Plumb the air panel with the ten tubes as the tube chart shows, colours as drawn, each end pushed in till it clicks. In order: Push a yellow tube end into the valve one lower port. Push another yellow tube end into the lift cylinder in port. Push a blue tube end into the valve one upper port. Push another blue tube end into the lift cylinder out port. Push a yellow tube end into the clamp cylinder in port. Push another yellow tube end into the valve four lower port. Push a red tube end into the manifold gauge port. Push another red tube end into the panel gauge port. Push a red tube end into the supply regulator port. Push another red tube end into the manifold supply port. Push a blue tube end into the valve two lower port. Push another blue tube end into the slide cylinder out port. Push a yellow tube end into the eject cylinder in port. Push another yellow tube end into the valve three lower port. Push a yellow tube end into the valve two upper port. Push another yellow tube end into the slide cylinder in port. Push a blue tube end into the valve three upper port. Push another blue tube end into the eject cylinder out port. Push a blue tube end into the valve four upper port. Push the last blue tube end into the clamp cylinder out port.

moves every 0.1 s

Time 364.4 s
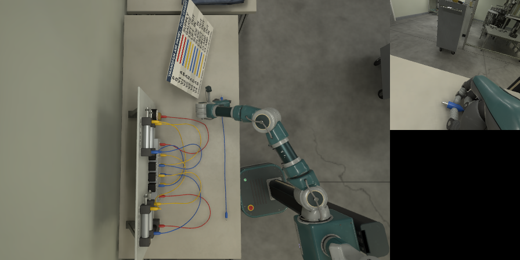C587 R532831310504592540599500490001t518535606i519556608m507545563r490543556l480538554e569744271

R497480496500499500500
R492474492500497500500
R482474483500495500500
R475477475500493501500
R476481467500492501500
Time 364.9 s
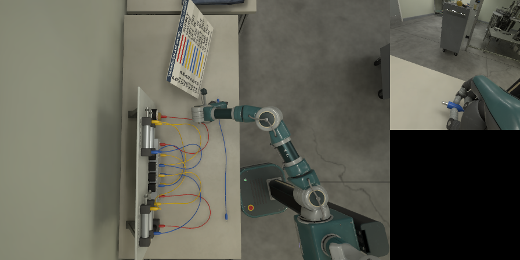C587 R525820303500592540600501497001t518535606i519556608m507545563r490543556l480538554e570740271

R482483461500492501500
R487486459499488502500
R490488458498485503500
R492488457498484503500
R493488455497484502500
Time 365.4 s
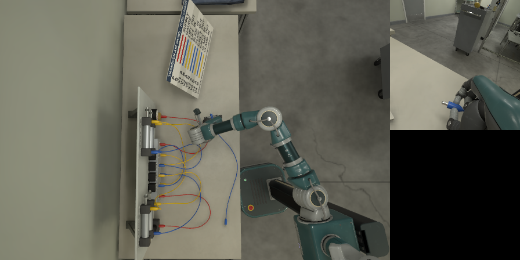C587 R516812282487592536598505521001t518535606i519556608m507545563r490543556l480538554e571738272

R493489453497484502500e496494497
R493490453498485503500
R493489453498486503500
R493489454497487502500
R493489453497486502500
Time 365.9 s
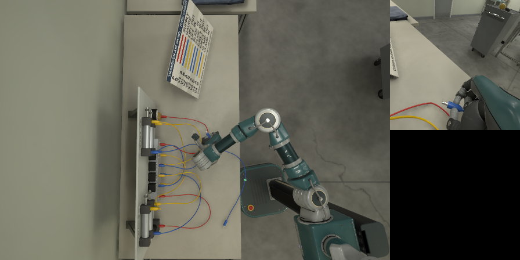C587 R512807256474593527588511546001t518535606i519556608m507545563r490543556l480538554e566736269

R494490453498486502500e484493490
R494489453498486503500
R493489454497486503500
R492489454497486502500
R490490455497485502500
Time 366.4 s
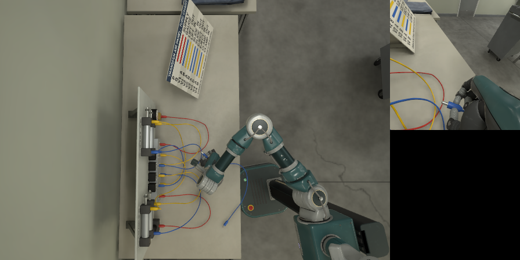C587 R507801231464592515572517567001t518535606i519556608m507545563r490543556l480538554e557733263

R487490458497483503500
R484490462497483503500
R479490467497484503500e484491484
R472491473497486503500
R464492486497489502500
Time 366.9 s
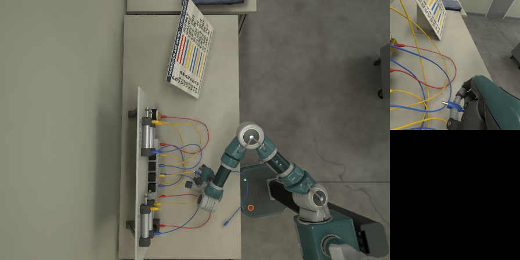C587 R496796211458591499549524584001t518535606i519556608m507545563r490543556l480538554e547729254

R458494499496491501500
R456496510496491501500
R457499517497491502500
R463504523498490502500
R471509527498488501500
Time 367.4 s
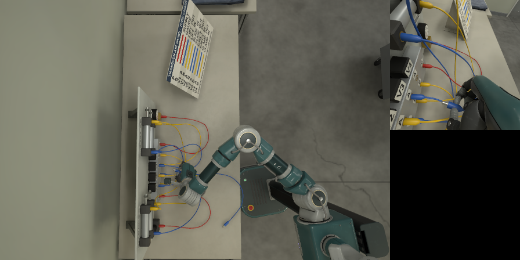C587 R473795216458589486533530590001t518535606i519556608m507545563r490543556l480538554e545729252

R480513529499486501500
R488515529499484501500
R494516527500485501500
R498515523500487501500
R500511516500491500500e509502508
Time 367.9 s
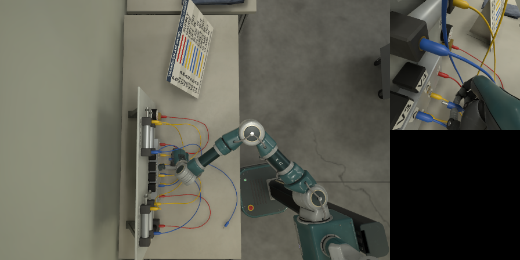C587 R466803230462589473508532595001t518535606i519556608m507545563r490543556l480538554e551734258

R500506509501495500500
R500501503
R501500501
hold
hold
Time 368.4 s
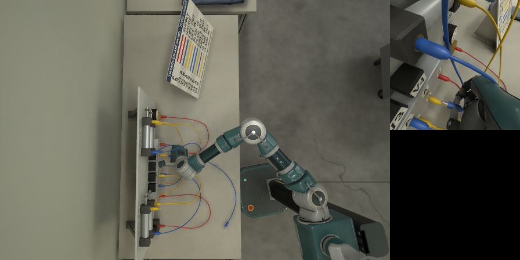C587 R465805233464589472503531595001t518535606i519556608m507545563r490543556l480538554e552733259

R498499499
R494499499500501500500
R490500500500502500500
R487500500500503500500
R489499500500503500500
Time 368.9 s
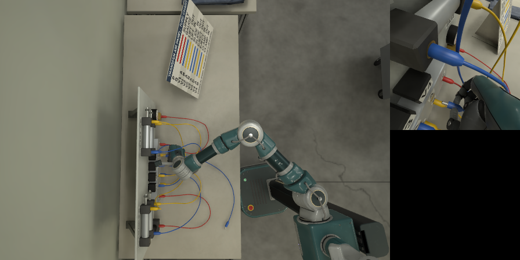C587 R461806233463589473506531595001t518535606i519556608m507545563r490543556l480538554e549734256

R492499500
R495499500500501500500
R496499499
R497499499
R498499499
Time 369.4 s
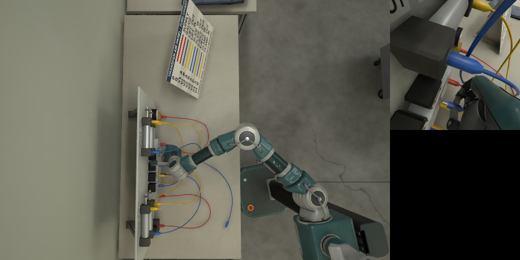C587 R457806233463589474508531595001t518535606i519556608m507545563r490543556l480538554e546734254

R498499500
R498499500
R497499499
R497499499
R498499499
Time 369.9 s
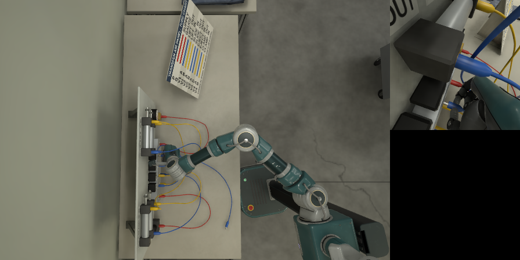C587 R455806233463589474508531595000t518535606i519556608m507545563r490543556l480538554e545734252

hold
hold
R498499498
R495499498
R494499497
R493498497
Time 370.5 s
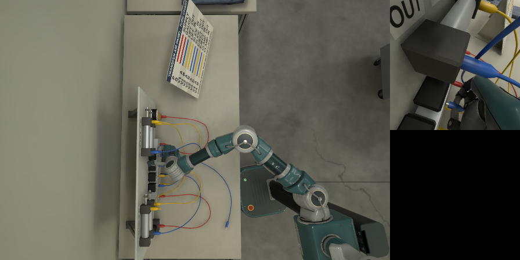C587 R454806233463589474508531595000t517535606i519556608m507545563r490543556l480538554e544734251

R492498497
R492498497
R493499497
R494499497
hold
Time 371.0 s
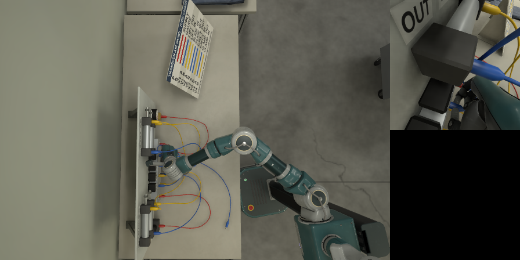C587 R452806233463589474509531595000t516536605i519556608m507545563r490543556l480538554e543735249

hold
R498499498
R501499498
R503499498
R504499498
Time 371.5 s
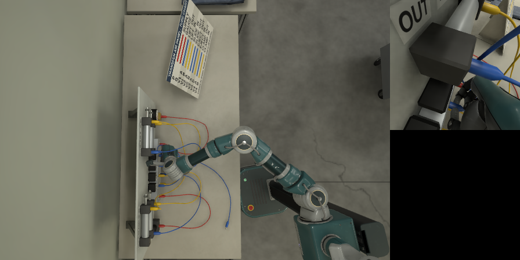C587 R453806233463589474508531595000t517535606i519556608m507545563r490543556l480538554e543735251

R504499498
R504499497
hold
hold
R503499498t500502499i502492495m500499508r500497507l499501505
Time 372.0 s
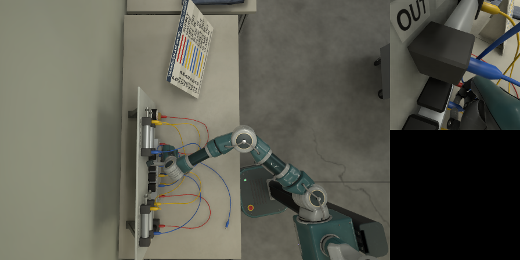C587 R453806233463589474508531595000t518535606i519556608m507545563r490543556l480538554e544734251

R502499498t499493501i498511500
Rt499490502i498514500
Rt498490502i497514500m500500506l500501502
Rt500497500i499505500r500500502
R502498500t500501499i500498500r500500502
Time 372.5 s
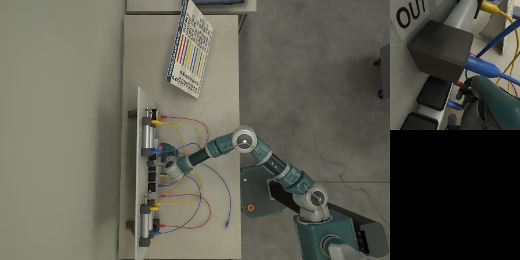C587 R453806233463589474508531595016t517526608i517570608m507544574r490540564l478539559e544734251

R506495501r500500502
R512490502t500502499i500497500r500500502
R518486500
R522483495500502500500
R525480485500506500500
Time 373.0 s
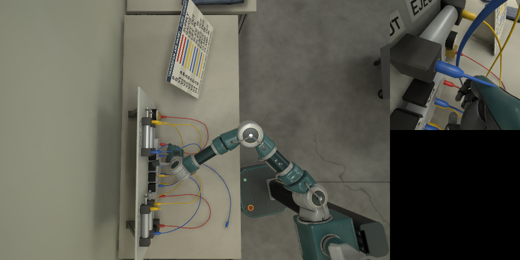C587 R461799232462589475510531594012t517528606i517566608m507544574r490540566l478539559e549732256

R525479476500510501500
R523480469500514500500e495490494
R522483467501516500500e489489488
R528489464502513499500e490493489
R535496461503507499500e492496491
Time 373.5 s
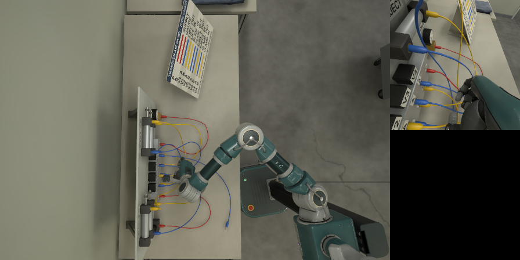C587 R475791216457589486531529590012t517528606i517566608m507544574r490540566l478539559e547728254

R536504458503497500500e493498492
R533511456504488500500
R531515455504484500500
R531516454503483500500
R531516455503483500500
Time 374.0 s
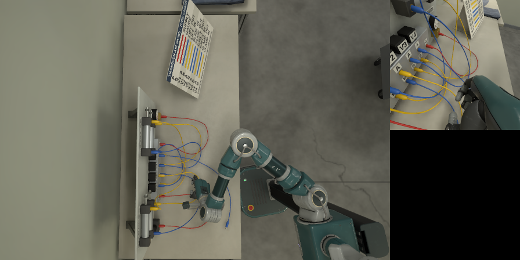C587 R492798193460590482509523597012t517528606i517566608m507544574r490540566l478539559e542728247

R531515455504483500500
R530515455504483500500e481502473
R530515455503483501500e481502469
R531515457503482501500
R531514459504482500500
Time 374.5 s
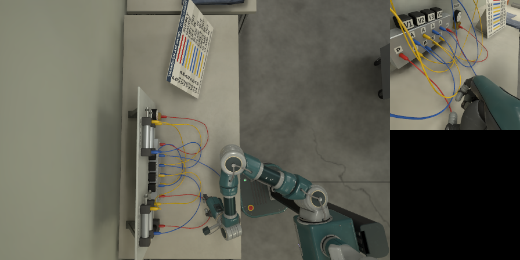C587 R508806169465591477477516596012t517528606i517566608m507544574r490540566l478539559e531730232

R530513462504482500500
R529512465503481501500
R529511469503481502500
R528509472502481503500
R527508476502481503500
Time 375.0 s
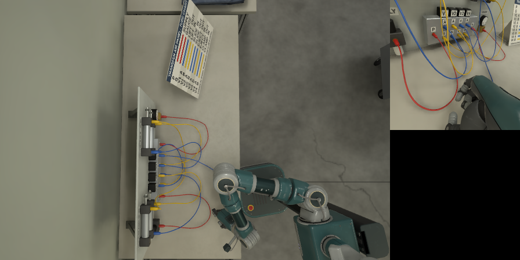C587 R524812152471591471445509583012t517528606i517566608m507544574r490540566l478539559e525734213

R526507480501481502500
R525507483501481502500
R523507485502482502500
R520507487502482503500
R518509489502483503500
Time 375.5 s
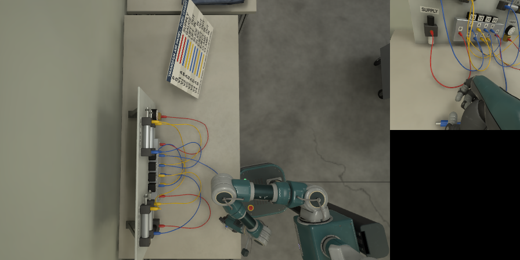C587 R535816144478591465420503560012t517528606i517566608m507544574r490540566l478539559e523737202

R515515491501486502500
R511520492501490502500
R506519495501493501500e500509490
R503514498500496501500e500506495
R502508500e500502497
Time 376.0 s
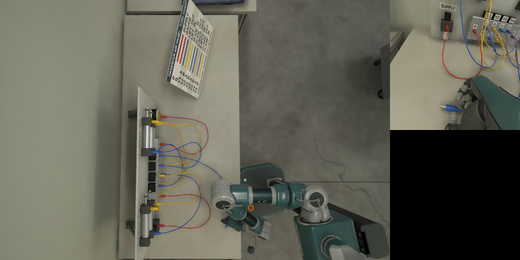C587 R539825141481591464412500547012t517528606i517566608m507544574r490540566l478539559e523742196

Re500501500
hold
hold
hold
R499501499
R498503499501499500500
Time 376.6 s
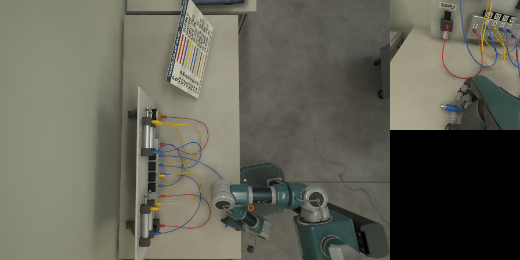C587 R539826141481591464412500547012t517528606i517566608m507544574r490540566l478539559e523742196

R498505499
R498505498
R498505499500499500500
R499505499
R500505499
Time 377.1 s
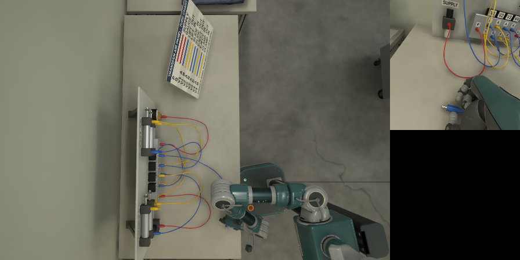C587 R537829141481591464411500546012t517528606i517566608m507544574r490540566l478539559e523743196

R501505499
R500505499
R500505499501499500500
R501505499
R501505499500500500500
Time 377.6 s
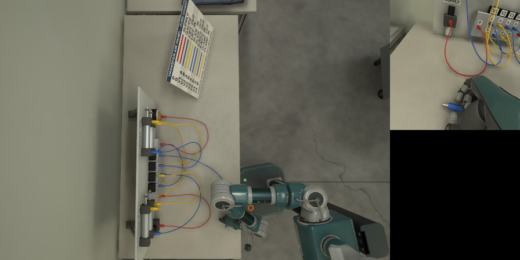C587 R537831141482592464411500545012t517528606i517566608m507544574r490540566l478539559e523745195

R501505500
R501504500
R501499499t500499500i500499500
R501499499t500502499i501497499m500500498r500500498l501500499
Rt500504499i501494498m500500497r500500497l501500497
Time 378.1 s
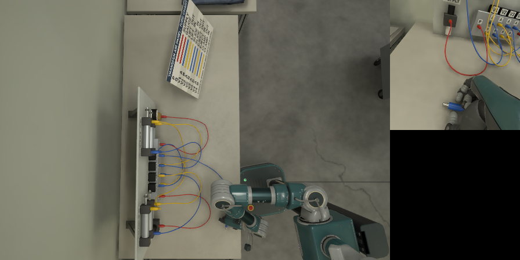C587 R537832141482592464411500545010t518529605i518564607m507544573r490540565l479539559e523745195

Rt500505499m500500497
Rt500505499m500500497r500500497
Rm500500497r500500497l501500498
R501500500t500500501i500498502m500500503r500500503l500500503
Rt500501502
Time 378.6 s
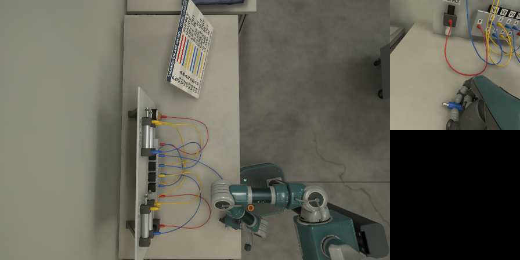C587 R537832141482592464411500545003t518534605i518560607m507543572r490540564l479539557e523745195

Rt500497502i500497502
Rt501505498i501496498m500500501
R501501499t501514492i502489492m500500497r500500497l500500498
Rt503522487i504483488
Rm500500497l501500497
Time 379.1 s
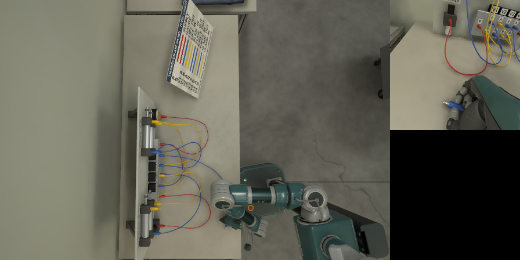C587 R537832141482592464411500545000t518536605i519558606m507544571r490540563l479539557e523745195

Rt502521488i504482489m500500497r500500497l501501498
Rt502518490i504484491m500500497l501501498
Rt501514493i503487493m500500497r500500497l500500498
R501501500t501511494i502490494m500500497r500500497l500500498
Rt501512493i502488493m500500497l500500498
Rt501514491i503487492m500500497r500501497l500501498
Rt501517490i503485491m500500497l500501498
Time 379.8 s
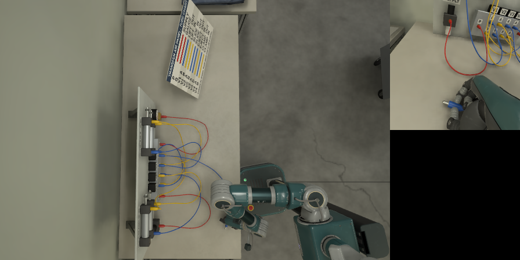C587 R537832141482592464411500545000t518536605i518558607m507544565r490540558l479541553e523745196

R501501499t502519488i504483489m500501498l500501498
Rt502520486i504481487r499501499
Rl500501499
Rr500502499
Rt502520487
Rl502497502
hold
Rl502497503
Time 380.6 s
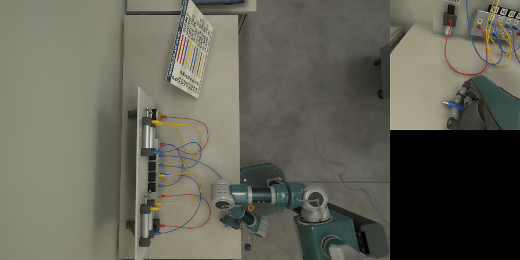C587 R537832141482592464411500545000t518536606i519558607m507545563r490543556l480539553e523745195

hold
hold
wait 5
R500495499
R500488499
R497480499500502500500
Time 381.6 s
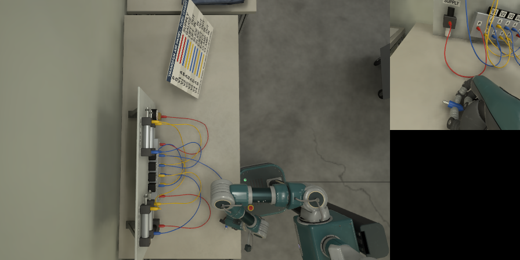C587 R537829141482592464411500546000t518537606i519558607m507545563r490543556l480538554e523744196

R492475499500505500500
R483472499499510499500
R475472498499516498500
R471472498499518498500
R470471498499519498500
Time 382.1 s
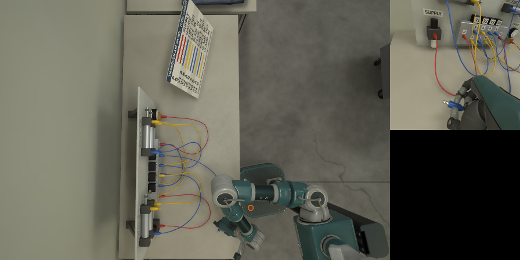C587 R525814141476592468425504566000t518537606i519558607m507545563r490543556l480538554e523734202

R469470499498519498500
R468470499498519498500
R467469500499519498500
R467467500499518498500
R467466502498516498500
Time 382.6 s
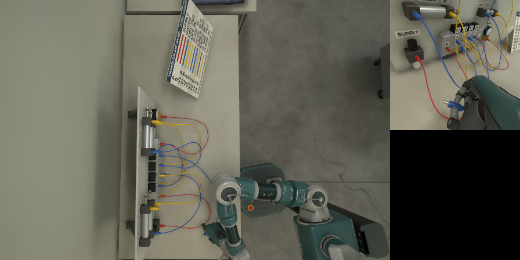C587 R506797141470592474452509587000t518537606i519558607m507545563r490543556l480538554e525725206

R466465503497513498500
R465464504497511499500
R465464505497511499500
R466464506497511499500
R467464506497511499500
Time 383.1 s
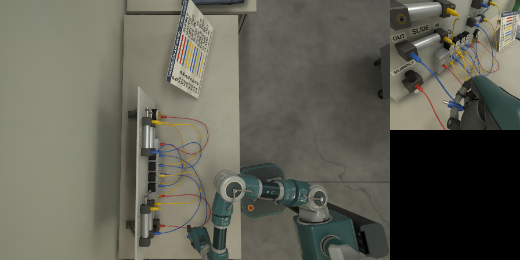C587 R487778144468592475473516595000t518537606i519558607m507545563r490543556l480538554e527718209

R466464505497511499500
R467465505497511499500
R470466505498510499500e502487489
R474470506498510499500e503483485
R477473505499511500500e504482482
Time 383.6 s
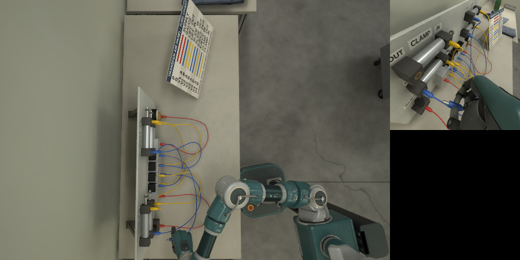C587 R470760147466591478493521597000t518537606i519558607m507545563r490543556l480538554e528711205

R481476504500511501500e503488481
R487481502500508501500
R492488501500505501500
R497494500500503500500
R500498500
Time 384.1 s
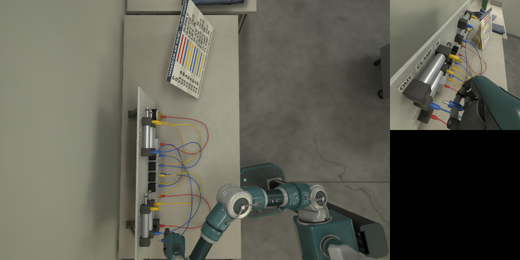C587 R464753149464591481504521598000t518537606i519558607m507545563r490543556l480538554e529707198

hold
hold
hold
R495500498500501500500
R489501498500502500500
R487501497501502499500
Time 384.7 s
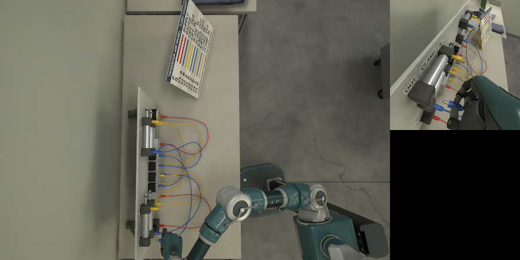C587 R461754148464592482505521598000t518537606i519558607m507545563r490543556l480538554e529708196

R488501498501502500500
R492500499500502500500
R495499500
R497499499
R498499499
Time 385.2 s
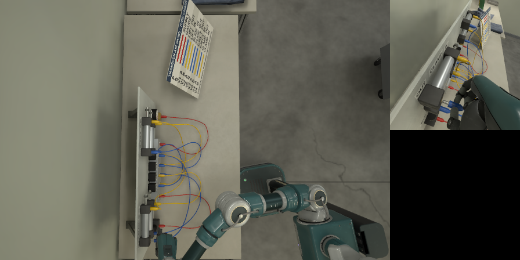C587 R456754148464592483508521597000t518537606i519558607m507545563r490543556l480538554e528709191

R498499499
R498499499
R498500499
R497500499
hold
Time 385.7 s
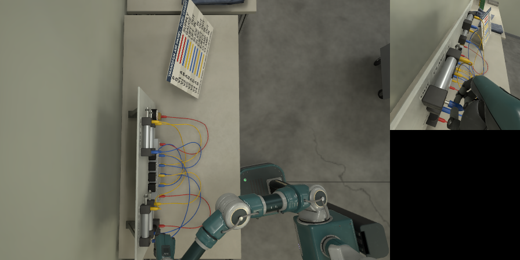C587 R455754148464592483508521597000t518537605i519558607m507545563r490543556l480538554e528710189

hold
hold
R498500500
R495499500
R495499499
R494500499
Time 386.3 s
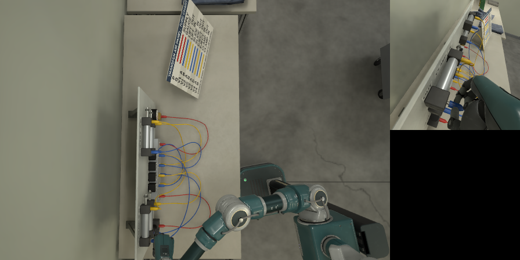C587 R453754148464592483508521597000t517537605i519558607m507545563r490543556l480538554e528711188

R493500499
R492500499
R494500499
R495500499
hold
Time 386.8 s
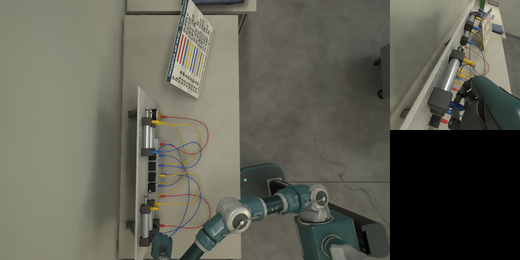C587 R452753148464592483508521597000t516537605i519558607m507545563r490543556l480538554e528712185

hold
R498501499
R501501499
R503501499
R505501499
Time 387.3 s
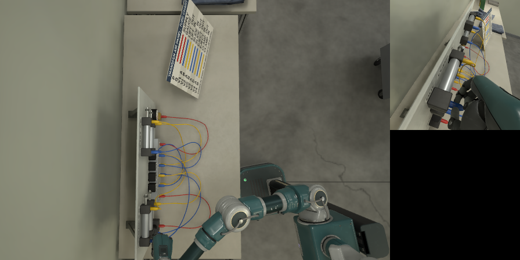C587 R452753148464592483508521597000t517537605i519558607m507545563r490543556l480538554e528711187

R505501499
hold
R504500499
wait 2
Rt501511494i502489494l500500501
R504500499t499500500i500499500l500500501
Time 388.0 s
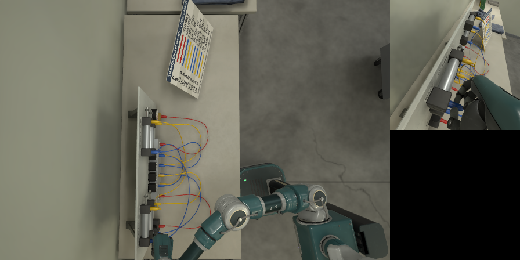C587 R453754148464592483508521597000t518537606i519558607m507545563r490543556l480538554e528710188

Rt500499500i500501500l501500500
Rt500498500i499502500l500500499
Rt500498500i500502500
Rt499498500i499502500
Rt499492501i498509500m500499504r500499504l501500502
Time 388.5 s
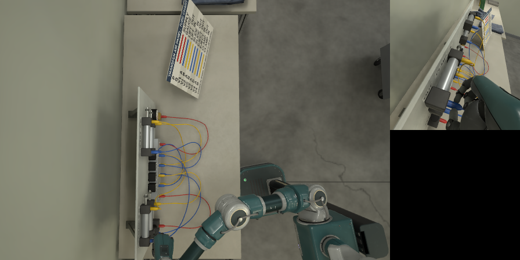C587 R453754148464592483508521597004t518533606i519561608m507545563r490543556l479538554e528711188

Rt499491502i498510500m500500506l500500502
Ri499507500m500500506r500497504l500501504
Rt500497499m499500506r500499505l500500503
Rm499499505r500499505l500501503
Rl500500502
